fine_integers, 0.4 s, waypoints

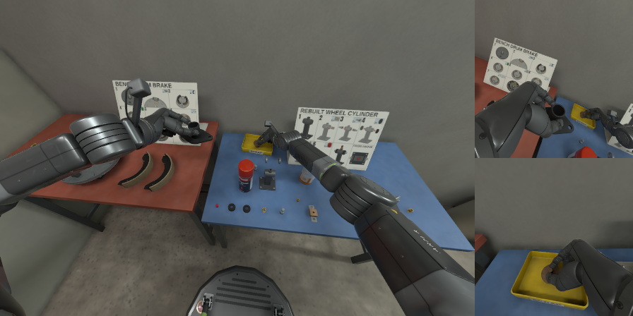R 756 -21 44, 15 62 -77, 97 -24 0, 3, tips 15 34 125, 16 58 126, 6 45 63, -10 43 56, -22 42 51. L 509 192 314, 44 -63 -64, -82 -57 0, 15, tips 15 -25 124, 15 -65 125, 6 -45 63, -10 -43 56, -22 -42 51. Base. Head 7 40. Camera 161 12 612, 63 9 -77, 12 -99 -2
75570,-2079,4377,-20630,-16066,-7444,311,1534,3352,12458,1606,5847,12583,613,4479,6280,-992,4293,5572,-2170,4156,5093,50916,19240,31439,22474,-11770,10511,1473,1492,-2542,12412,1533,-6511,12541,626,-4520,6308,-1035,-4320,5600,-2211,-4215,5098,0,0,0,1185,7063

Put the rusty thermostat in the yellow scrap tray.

74316,-3440,8543,-20834,-15666,-7766,1717,1532,2292,12411,1496,7046,12533,613,4479,6480,-992,4193,5772,-2070,3956,5393,50877,19233,31490,22483,-11785,10514,0,1944,-5351,11503,1983,-3861,11506,620,-4443,6371,-1067,-4267,5547,-2173,-4216,5104,1,1,1,1159,7071
